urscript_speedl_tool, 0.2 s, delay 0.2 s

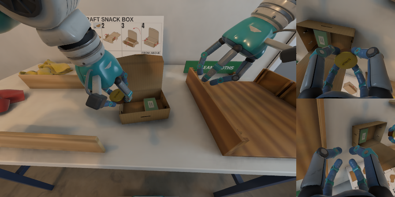R 162 126 243, -43 90 8, -67 -38 64, 26, tips 0 -20 124, 20 0 123, 0 20 123, -20 0 123. L -83 173 217, 15 94 30, -45 33 -83, 36, tips 0 26 123, 25 0 123, 0 -24 122, -25 0 122. Base. Head 0 40. Camera 1067, 0 64 76, 100 0 0

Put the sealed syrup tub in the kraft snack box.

speedl(in_tool([-0.002, 0.001, 0.001, 0.00, 0.00, 0.00]), a=5) # right
rq_move(201) # right
set_thumb([0.000, 0.000, 0.000]) # right
set_index([0.000, 0.000, 0.000]) # right
set_middle([0.000, 0.000, 0.000]) # right
set_ring([0.000, 0.000, 0.000]) # right
speedl(in_tool([0.012, -0.015, -0.007, -0.12, -0.03, 0.07]), a=5) # left
rq_move(211) # left
set_thumb([0.000, 0.000, 0.000]) # left
set_index([0.000, 0.000, 0.000]) # left
set_middle([0.000, 0.000, 0.000]) # left
set_ring([0.000, 0.000, 0.000]) # left
set_base([0.000, 0.000, 0.00])
set_head([0.00, 0.00])
